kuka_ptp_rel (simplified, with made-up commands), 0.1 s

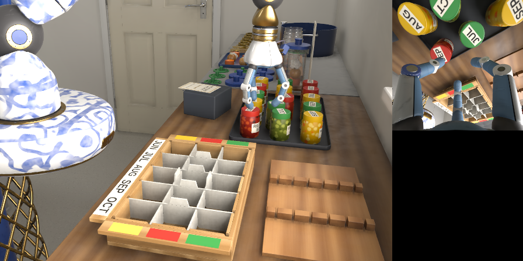R joints -48 48 -33 80 27 61 71, 544 248 118, -1 -2 -100, 48 -88 1, 58, tips 0 -37 147, 32 19 146, -32 19 147. Torso joints 581. Base. Camera 611 -691 427, -22 89 -39, 97 24 0

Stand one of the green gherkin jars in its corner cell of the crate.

PTP_REL {A1 0.21, A2 2.84, A3 0.75, A4 -6.10, A5 -0.11, A6 2.66, A7 0.66}
